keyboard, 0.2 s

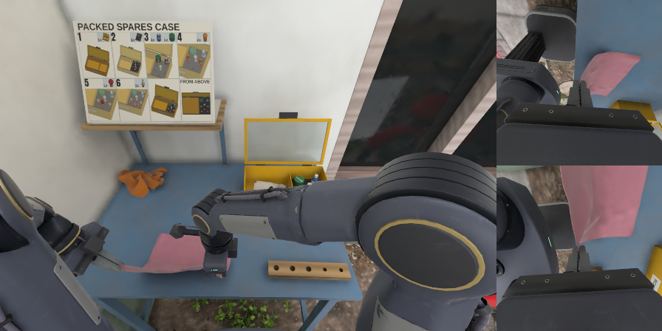R -74 554 231, -5 100 -5, 0 5 100, 2. L -339 552 233, 48 88 -5, 1 5 100, 2. Base. Head 0 41. Camera 696, 0 66 75, 100 0 0

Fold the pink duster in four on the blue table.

R> d1 f3 w8 k1 x2 L> d1 f3 w10 k2 x1
